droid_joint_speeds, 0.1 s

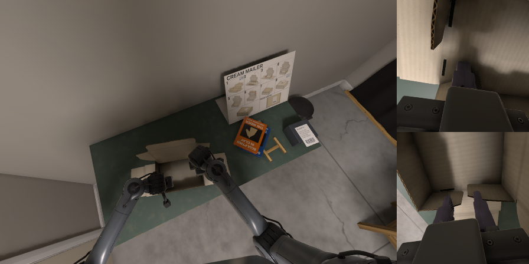R joints -3 -2 -29 97 -10 -99 -54, 345 -33 75, -6 0 -100, 100 7 -6, 35. L joints -7 20 -26 102 -57 -75 90, 304 147 20, 9 0 -100, 6 -100 1, 0. Torso joints 757. Base. Head -8 68. Camera 216 -8 885, 37 -5 -93, -14 -99 0

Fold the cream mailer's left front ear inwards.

[0.00, 0.00, 0.00, 0.00, 0.00, 0.00, 0.00, 0.59, -0.01, 0.05, -0.29, 0.07, 0.25, -0.04, 0.05, 1.00, 0.000, 0.000, 0.000, 0.00, 0.00, 0.00]
